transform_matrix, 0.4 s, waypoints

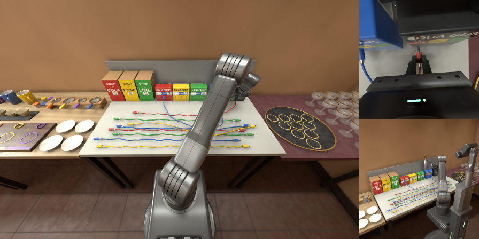R 662 -424 52, 43 1 -90, 2 -100 0, 14. Base. Head 0 46. Camera -87 -2 600, 70 0 -72, 0 -100 0
matrix: 0.903 0.015 0.429 0.662 0.013 -1.000 0.008 -0.424 0.429 -0.002 -0.903 0.052; gripper: 0.014
base: 0.000 0.000 0.000
head: -0.003 0.799

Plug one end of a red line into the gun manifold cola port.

matrix: 0.894 0.022 0.448 0.683 0.018 -1.000 0.014 -0.423 0.448 -0.005 -0.894 0.050; gripper: 0.000
base: 0.000 0.000 -0.001
